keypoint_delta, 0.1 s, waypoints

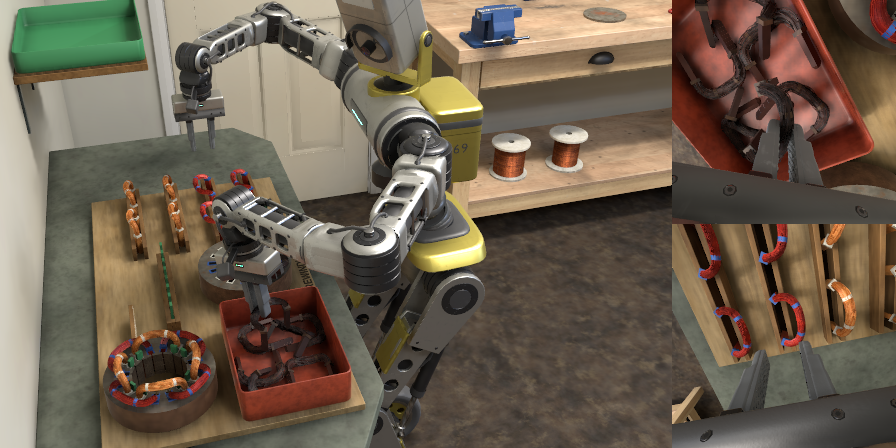R -317 856 1666, 0 100 0, -96 0 -27, 32. L -148 925 1149, 15 98 -8, -85 17 49, 11. Base. Camera 1028, -1 54 84, 100 1 0

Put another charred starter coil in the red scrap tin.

R500500501 L500499501509499494490503504 B500500500
